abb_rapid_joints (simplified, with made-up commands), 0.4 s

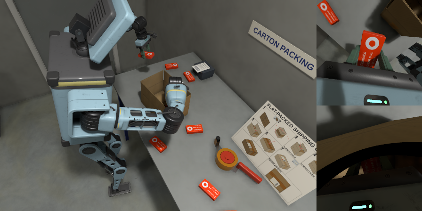R joints 85 13 -93 83 76 -81 52, 458 -20 47, 0 0 -100, 33 -94 0, 49. L joints 94 74 -75 127 92 -86 8, 375 309 230, 15 -14 -98, -70 -71 0, 49. Torso joints 505. Base. Camera 100 -817 1066, 20 62 -76, 96 -29 2
T_ROB_R: MoveAbsJ [85.0,13.1,-93.3,83.1,75.6,-81.5,52.3], v10, fine, tool0;
T_ROB_R: g_MoveTo 49.2;
T_ROB_L: MoveAbsJ [93.9,73.7,-75.5,126.6,91.6,-85.9,8.3], v10, fine, tool0;
T_ROB_L: g_MoveTo 49.2;
Set_torso [505.4];
Set_base [0.0,0.0,0.0];

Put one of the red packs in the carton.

T_ROB_R: MoveAbsJ [83.0,12.4,-94.0,81.2,73.9,-79.7,51.5], v60, fine, tool0;
T_ROB_R: g_MoveTo 63.6;
T_ROB_L: g_MoveTo 47.9;
Set_base [0.0,-0.1,0.0];
